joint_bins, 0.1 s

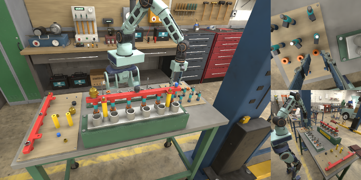R joints -8 39 16 102 -16 42 48, 496 175 63, -1 -1 -100, -25 -97 1, 40. Torso joints 420. Base. Camera 1110 -516 567, -73 43 -54, 49 87 3

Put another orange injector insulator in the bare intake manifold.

128 129 128 127 128 128 128 73 128 128 128 128
